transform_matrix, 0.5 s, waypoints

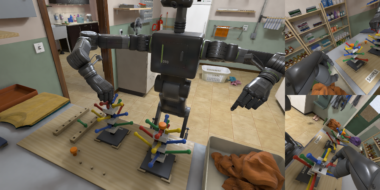R 464 -199 251, -7 0 -100, 6 100 0, 0, tips 15 35 124, 16 57 126, 7 44 65, -9 41 58, -20 38 54. L 361 325 313, 15 -39 -91, -93 26 -26, 18, tips 15 -24 124, 16 -70 125, 6 -44 74, -10 -40 66, -22 -39 60. Base. Camera 959 189 644, -80 -34 -50, -40 92 2
right matrix: -0.996 0.060 -0.070 0.464 0.060 0.998 0.002 -0.199 0.070 -0.002 -0.998 0.251; gripper: 0.000; thumb: 0.015 0.035 0.124; index: 0.016 0.057 0.126; middle: 0.007 0.044 0.065; ring: -0.009 0.041 0.058; little: -0.020 0.038 0.054
left matrix: -0.334 -0.931 0.145 0.361 -0.885 0.257 -0.390 0.325 0.326 -0.259 -0.909 0.313; gripper: 0.018; thumb: 0.015 -0.024 0.124; index: 0.016 -0.070 0.125; middle: 0.006 -0.044 0.074; ring: -0.010 -0.040 0.066; little: -0.022 -0.039 0.060
base: 0.000 0.000 0.000

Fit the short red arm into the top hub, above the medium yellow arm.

right matrix: -0.993 0.070 -0.090 0.463 0.068 0.997 0.022 -0.201 0.091 0.015 -0.996 0.245; thumb: 0.020 0.071 0.104; index: 0.024 0.020 0.102; ring: -0.009 0.041 0.057
left matrix: -0.334 -0.931 0.146 0.361 -0.885 0.257 -0.389 0.325 0.325 -0.259 -0.909 0.313; index: 0.015 -0.070 0.125; ring: -0.010 -0.041 0.066; little: -0.021 -0.039 0.059
